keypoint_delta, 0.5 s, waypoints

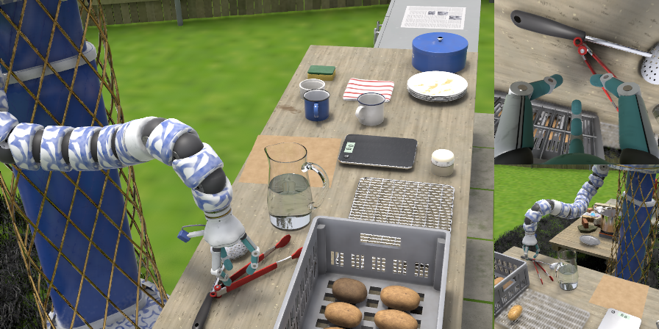R -107 1039 1222, 14 99 -8, 51 -1 86, 49, tips 0 -33 147, 28 16 147, -28 16 147. Camera 1120, -4 53 85, 100 8 0

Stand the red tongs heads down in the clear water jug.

R474504534503499491484504510i500500500m500500500
